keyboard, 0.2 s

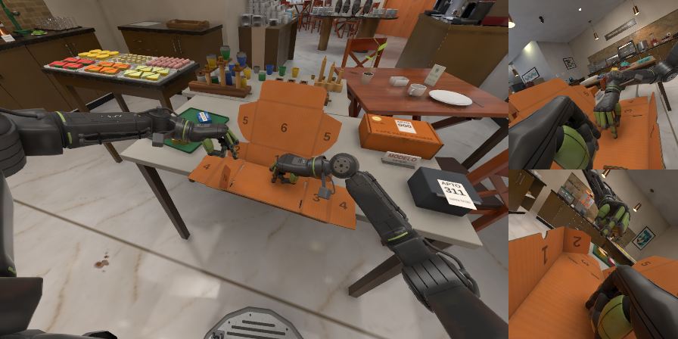R 69 470 419, -40 90 20, -81 -44 38, 0, tips 21 44 80, 17 49 125, 6 43 74, -10 40 66, -23 39 59. L -62 365 421, 57 80 -16, -81 54 -22, 0, tips 21 -44 81, 17 -50 125, 6 -44 74, -10 -40 66, -22 -38 60. Base. Head 6 45. Camera 1283, 0 71 71, 100 0 0

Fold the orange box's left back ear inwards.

L> a26 r3 w31 k4 q6 j3
